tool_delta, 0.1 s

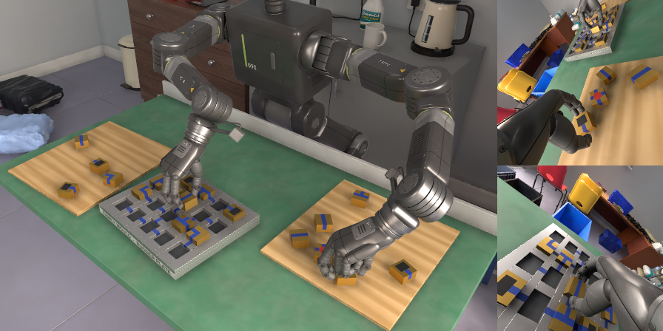R -146 655 825, 0 100 0, -71 -1 -70, 31, tips 15 24 125, 24 69 126, 7 69 125, -10 43 56, -22 42 51. L 191 670 615, 0 100 1, 100 0 3, 44, tips 15 -17 125, 23 -76 126, 6 -77 125, -10 -40 66, -22 -39 59. Base. Camera 704, 0 57 82, 100 0 0

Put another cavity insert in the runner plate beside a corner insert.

R500500506500500500485t501517495i499491498m499492497r500500500l501499500 L500499502500500500501t500500500i500500500m500500500r500500500l500500500 B500500500
